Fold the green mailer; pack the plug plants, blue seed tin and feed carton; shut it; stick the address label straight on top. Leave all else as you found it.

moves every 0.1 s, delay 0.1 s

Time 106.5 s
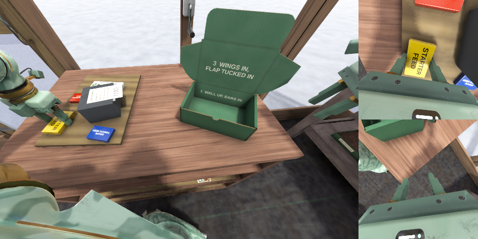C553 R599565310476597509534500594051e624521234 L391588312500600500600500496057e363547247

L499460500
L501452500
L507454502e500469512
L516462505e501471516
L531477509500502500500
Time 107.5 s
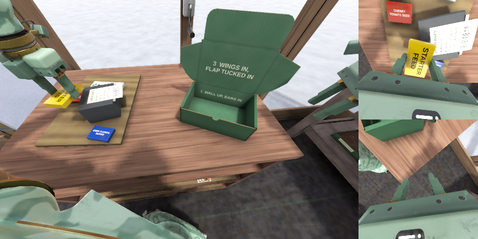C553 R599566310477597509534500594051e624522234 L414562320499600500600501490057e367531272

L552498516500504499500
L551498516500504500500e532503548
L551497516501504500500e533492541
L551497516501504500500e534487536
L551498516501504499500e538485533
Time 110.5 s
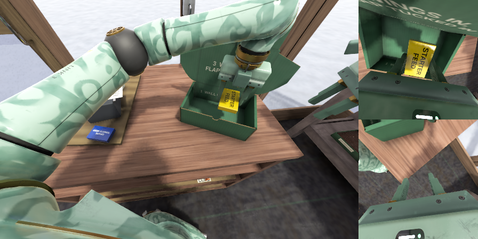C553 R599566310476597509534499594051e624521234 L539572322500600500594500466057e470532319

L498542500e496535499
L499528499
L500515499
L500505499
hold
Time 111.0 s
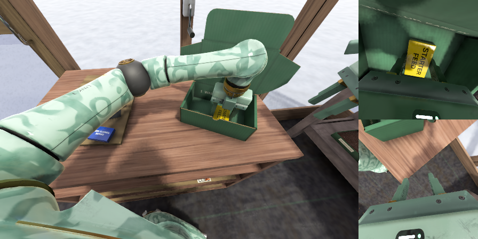C553 R599566310476597509534500594051e624521234 L539591322500600500594500466057e468547319

hold
L500501499500500500512
hold
hold
hold
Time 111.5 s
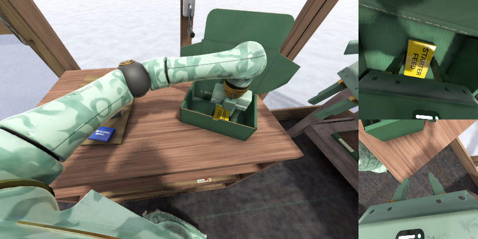C553 R599566310476597509534500594051e624522234 L539592322500600500594500466069e468547319

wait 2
R500497499 L499497499e499494501
R499490499e499501500 L499491499e497480500
R499482498e497497500 L499483499e497468496
R499477498501500500500e495490499 L499476499501500499500e498462493
R499473498e493485500 L499472499e498461491
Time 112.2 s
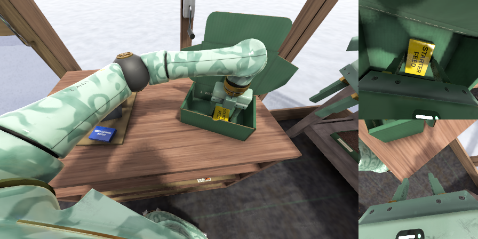C553 R600564311476597509534499594051e624524235 L539591324500600500594500466069e468542319

R499473499e493482500 L499473500e500464490
R499475500e492481500 L500475500e501468490
R499478500e493482500 L500478499e501473490
R500480499e493483500 L499479499e501476490
R500480500e493483500 L499480500e502477490
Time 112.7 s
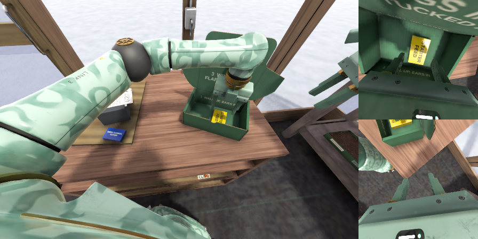C553 R602563317476597510534499594051e622527242 L542589330501600501594500466069e470536321

R500480500e492483501 L500480500e502477490
R500480500e492483501 L500480500e503478490
R500480500500500500500e492483501 L500480500500500501500e503479489
R500484500e492485501 L499483500e503481490
R500491500e493491502 L500490500e502487492
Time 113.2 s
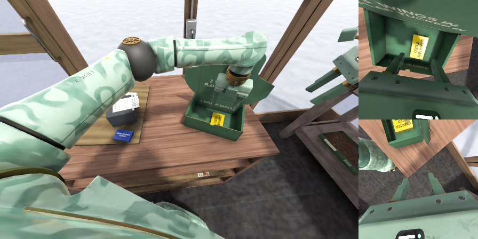C553 R605564323476597510534499594051e620529248 L544590336500600500594500466069e474536321

R500497501e496499503 L500497500
R500500500500500500500e499502502 L500500500499500500500
L500500500
hold
R499497499500500500500
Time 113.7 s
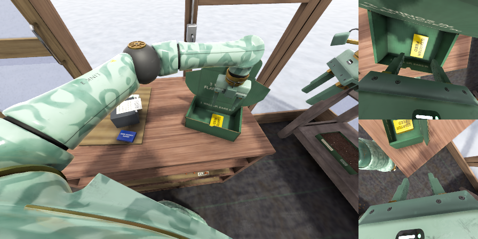C553 R605568326476597509534500594051e619533250 L545593338500600499594500466069e475538321

L494498501501501500506
L476498507500506500500
L458498511500510500500
L449498513500512500500
L448498513499513500500
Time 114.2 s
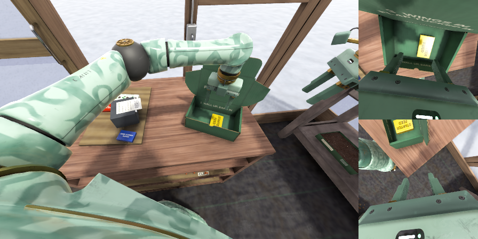C553 R605567326476597509534500594051e619532251 L535593341500600500591500459075e465538325

L449498514499513500500
L449498514500513501500
L448498514500513501500
L449498513499512501500
L449498513499512501500
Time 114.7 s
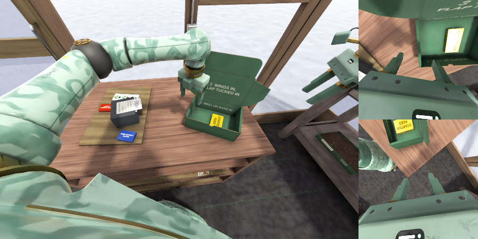C553 R605567326476597509534500594051e619532251 L508592348501600501579500438075e439539328

L449498513499513501500
L451498509500513500500
L454500502500514500500
L459501491500516501500
L464502480499517501500e463507484
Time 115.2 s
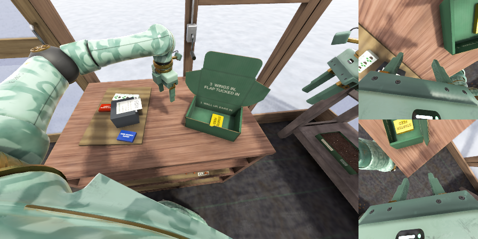C553 R605567326476597509534500594051e619532251 L482592353501600500561500421075e416541323

L467503473499517500500
L468504470499517500500
L468503469500518501500
L469503469500518501500
L469504469499518500500
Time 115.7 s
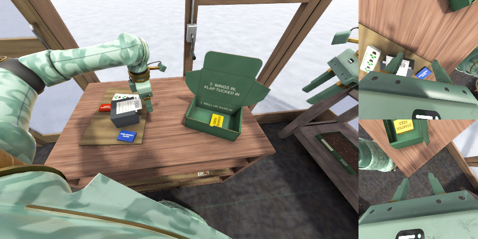C553 R605567326476597509534500594051e619532251 L463593339501600501532500405075e396543313

L469504469499518500500
L469503469499518500500
L469504470499518500500
L471507472499517500500
L475514475499514500500
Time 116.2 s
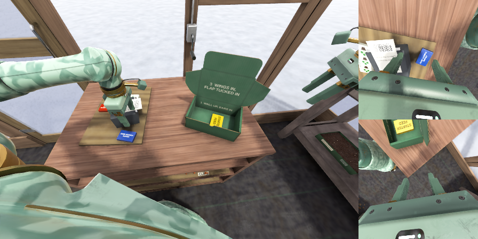C553 R605567326476597509534500594051e619532251 L446595323501600500499500400075e379541296

R500500500 L483526483499510500500
L491533491500505500500
L497523497500502500500
L499507499
hold
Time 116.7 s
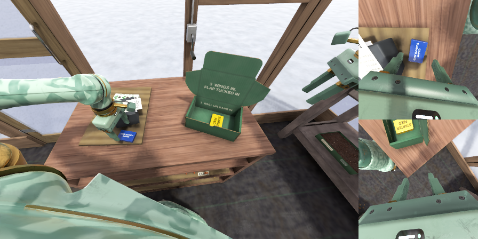C553 R605567326476597509534500594051e619532251 L439608315501600500483500402075e373540287

hold
L500513500500498500490
L501527501500497500500
L501529500
L500524499
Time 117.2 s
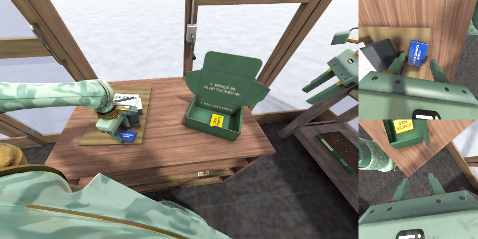C553 R605567326476597509534500594051e619532251 L439613316501600500485500401065e374542288

L500513499
hold
L500500500
hold
L500499500500500500495
hold
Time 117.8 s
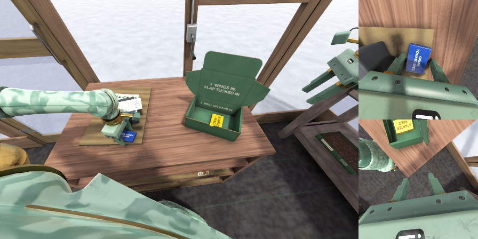C553 R605567326476597509534500594051e619532251 L439620316501600500485500401065e375544289

L500499499500500500495
L500500499
L500500500500500500495
hold
L500499500500500500495
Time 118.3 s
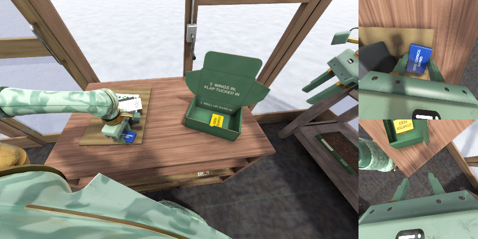C553 R605567326476597509534500594051e619532251 L439620316501600500485500401050e375544289

hold
L500498499500500500495
L500488499500500500504
L499475500
L499462500
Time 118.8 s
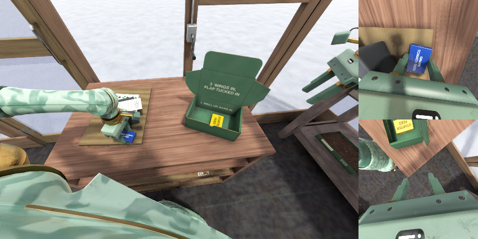C553 R605567326476597509534500594051e619532251 L439618316501600500485500401049e375543289

L500453501
L504454504
L510461509500501501500
L522476520500502501500
L532490530500503500500e529511540
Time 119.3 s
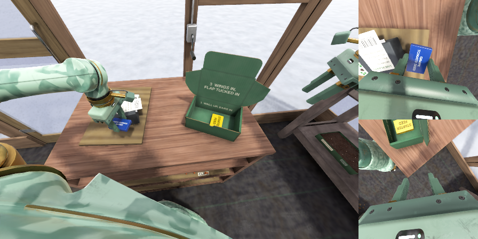C553 R605567326476597509534500594051e619532251 L441596318501600500484500401049e374539289

L538497535500504500500
L539498536501504500500
L539498536501504500500
L539498536501504500500
L539498536501503500500
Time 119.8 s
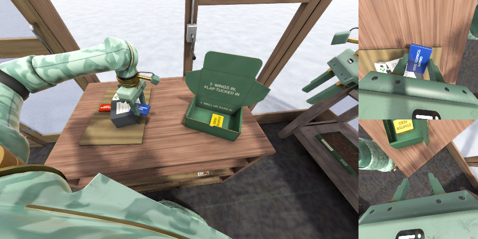C553 R605567326476597509534500594051e619532251 L460593336500600499478499403049e393545310

L539499535501503500500
L540499530501504500500
L542501523501503499500
L546502509502502499500
L549503497502502500500
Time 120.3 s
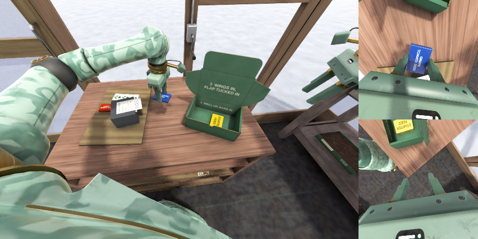C553 R605567326476597509534500594051e619532251 L481593353500600498472498404049e416547323

L550504490501502500500
L551505487
L551505487501502499500
L551505487
L550505486
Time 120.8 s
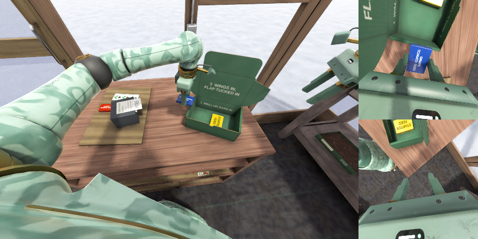C553 R605567326476597509534500594051e619532251 L508595349500600499468499405049e440548327

L547504487500501499500
L530502492
hold
hold
L499500500500501500500
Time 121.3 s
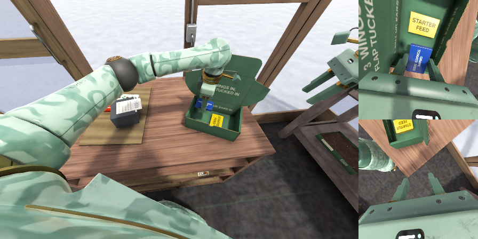C553 R605567326476597509534500594051e619532251 L527597344501600499467500406049e457548326

hold
hold
L499520500
L499541500
L500551499
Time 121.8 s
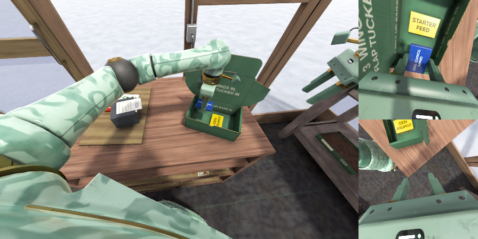C553 R605567326476597509534500594051e619532251 L527600345501600499466499406049e457550325

L500548500
L500536499
L499522499
L499510500
hold
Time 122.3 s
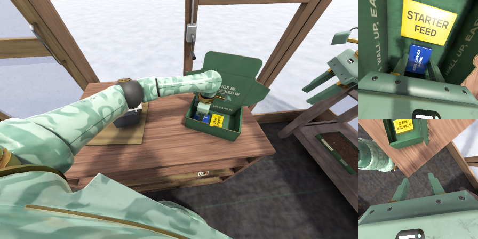C553 R605567326476597509534500594051e619532251 L527622344500600499466499406049e458563322

hold
L500501499
L500501499500500500532
hold
hold
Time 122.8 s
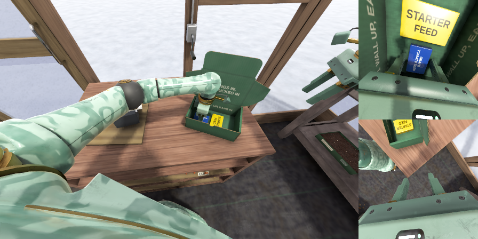C553 R605567326476597509534500594051e619532251 L527623345500600499467499406077e459563322

hold
L500496500
L500483500
L499467500
L499454500
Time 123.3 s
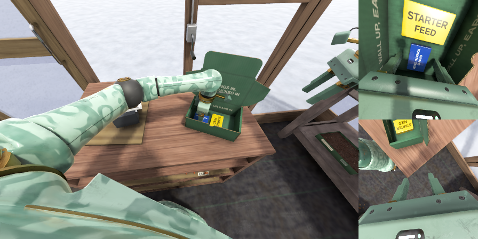C553 R605567326476597509534500594051e619532251 L527618344501600499467499406081e458562322

L499449500
L498448500
L492453501500499500500
L476470505500498500500
L459488510500497500500
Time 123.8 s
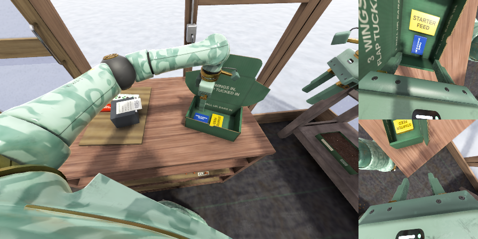C553 R605567326476597509534500594051e619532251 L524593345501600500467500406081e455547326

L449497513499497500500
L447499513499497501500e454503500
L447500512500496501500
L447500513500496500500
L447500513499496500500
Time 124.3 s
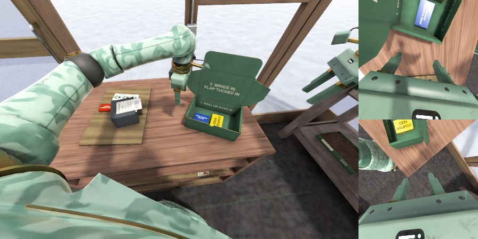C553 R605567326476597509534500594051e619532251 L497591352501600500473501404081e432546327

L447500513499496501500
L448499515500496501500
L449499517500496501500
L449499518500496500500
L449499518500496500500
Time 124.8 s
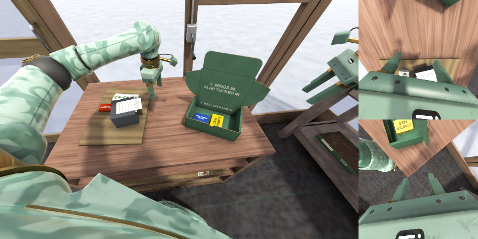C553 R605567326476597509534500594051e619532251 L469591360501600500480500402081e411545321

L449498518500496501500
L450499518500496501500
L450499518500496500500
L449499518500496500500
L449498519500496501500
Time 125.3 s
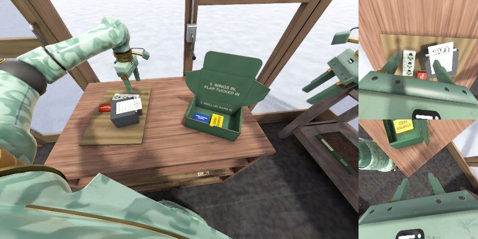C553 R605567326476597509534500594051e619532251 L441591370501600500488500401081e398545314

L452500518500496501500
L460510514500496501500
L471523510
L485537505501499500500
L496544501
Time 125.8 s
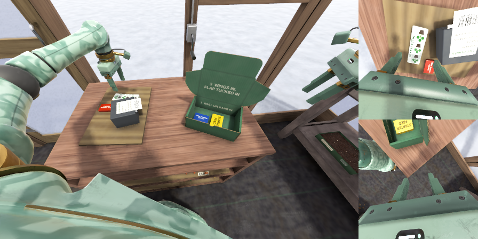C553 R605567326476597509534500594051e619532251 L420597377501600499494499400081e394546311

L500530500
hold
L501500499
hold
hold
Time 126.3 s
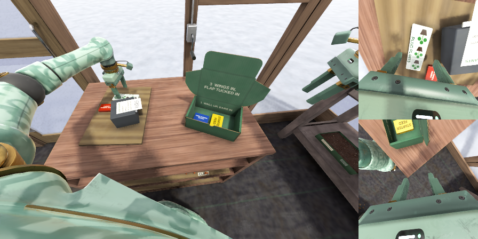C553 R605567326476597509534500594051e619532251 L420608377501600500494500400081e394551310

hold
L502510501500499500487
L504521502
L504522502
L501517501
L500515499
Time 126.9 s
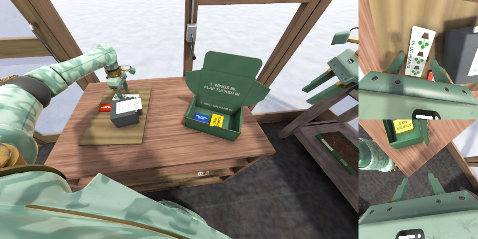C553 R605567326476597509534500594051e619532251 L421614378501600500495500400068e396554311

L500514499
L500508500
hold
hold
hold
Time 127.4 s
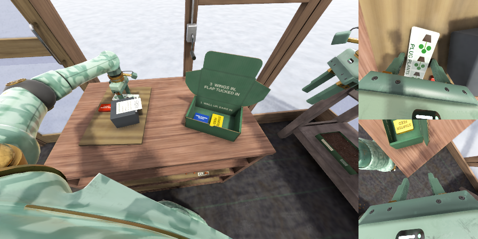C553 R605567326476597509534500594051e619532251 L421620378501600500495500400068e397556311

L500499499500500500496
hold
L500500500500500500496
hold
L500499500500500500496
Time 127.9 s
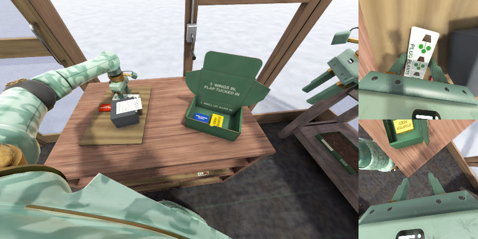C553 R605567326476597509534500594051e619532251 L421620378501600500495500400060e397556311

L500499499
L500499499500500500496
hold
L499500500500500500496
hold
L500492499
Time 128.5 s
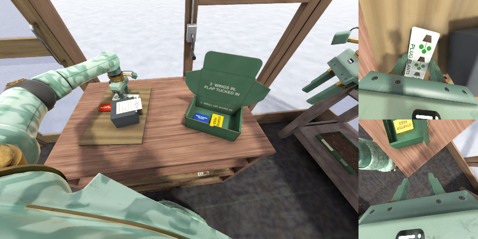C553 R605567326476597509534500594051e619532251 L421620378501600500495500400053e397556311

L500480499
L500464500
L499451500
L504450498
L514458494500501500500
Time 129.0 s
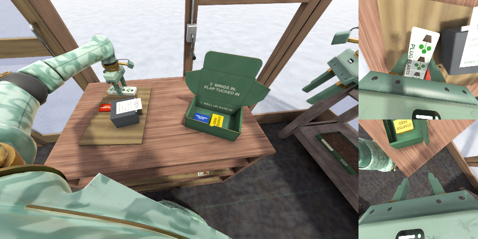C553 R605567326476597509534500594051e619532251 L421603378501600500495500400053e395551311

L527471489500503500500
L541486483500504500500
L550496480499505500500
L553498479499506500500
L553498479500506499500
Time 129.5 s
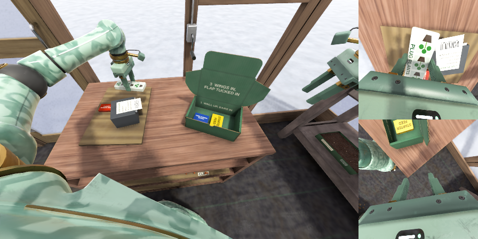C553 R605567326476597509534500594051e619532251 L441593371500600500488500401053e397547313

L552498479500506499500
L552498479500506499500
L553498479500506500500
L553499479500505500500
L553499479500504500500
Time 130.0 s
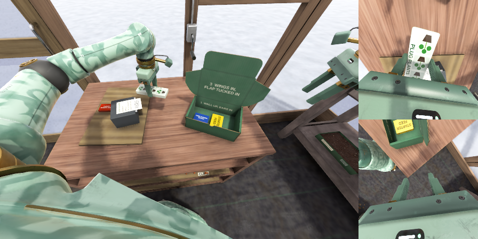C553 R605567326476597509534500594051e619532251 L470593360500600500477500403053e408547320

L553500481500504499500
L553502483500503499500
L553503484500502499500
L554503484500502500500
L554503484500502500500
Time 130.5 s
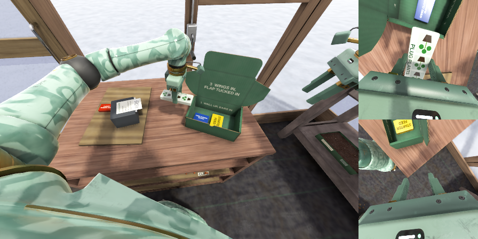C553 R605567326476597509534500594051e619532251 L499594351500600499472499404053e429547326

L554502485501502499500
L553503485501502499500
L553503485501502499500
L554503484500502499500
L554503484500502499500
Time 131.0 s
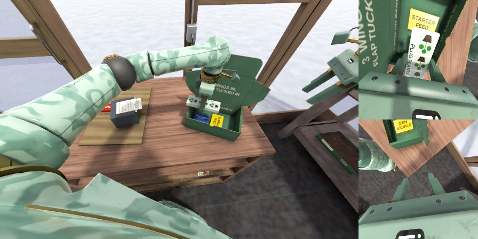C553 R605567326476597509534500594051e619532251 L528596343500600499468499405053e456547326

L541502488
L519501495
hold
L499499500
hold
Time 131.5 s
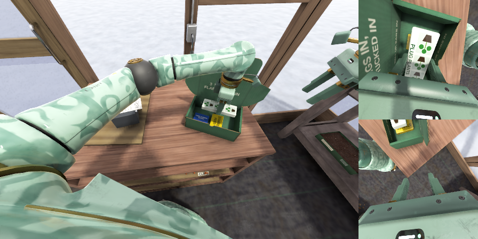C553 R605567326476597509534500594051e619532251 L542597339501600499467500406053e472547321

L500508499
L499525500
L499538500
L499541500501501500500
L499535500
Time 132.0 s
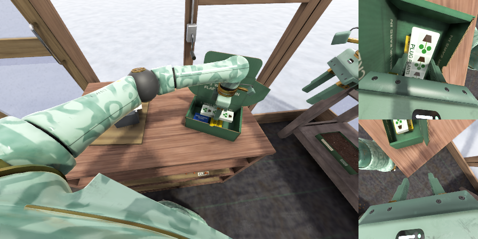C553 R605567326476597509534500594051e619532251 L542609339501600499467499406053e473553320

L499525499
L500515499
hold
hold
hold
L499500500500500500513
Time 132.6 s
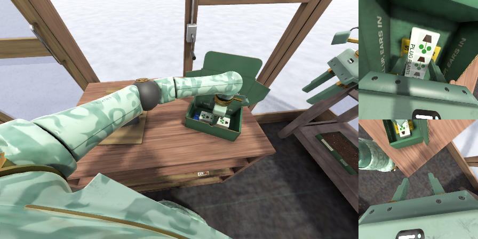C553 R605567326476597509534500594051e619532251 L542619339500600500466500406053e473560318

hold
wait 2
L500499499
hold
hold
R496502504500500500490 L500478500500500500474
